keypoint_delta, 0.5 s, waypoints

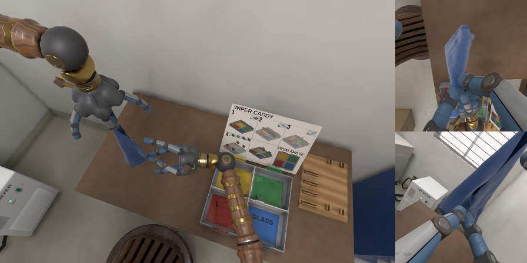R -172 770 301, -100 0 7, 7 16 99, 0, tips 0 -3 180, 116 0 177, -1 11 183, -115 0 177. L -264 572 345, -1 100 0, -43 0 90, 0, tips 0 7 178, 115 0 177, -1 -8 179, -116 0 177. Base. Camera 1090, 0 88 48, 100 0 0

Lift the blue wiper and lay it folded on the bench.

R513486489501537502505540511t500533477i500500500m501449458 L493517495490501498508501500t500471478i500500500m502541465 B500500500
